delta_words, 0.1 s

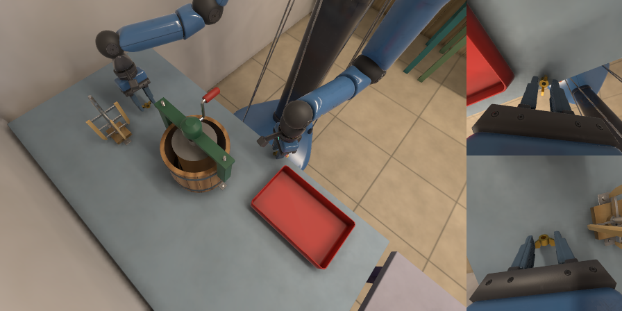R -290 695 523, 21 96 -20, -74 2 -68, 40. L 195 711 345, 0 100 0, -20 0 98, 26. Base. Camera 739, 4 91 42, 100 -5 0

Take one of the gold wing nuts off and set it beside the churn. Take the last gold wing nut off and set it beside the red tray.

R right 26 down 4 away 3 tipaway 1 cw 9 tipleft 1 close 39 L right 0 tipaway 0 B500500500
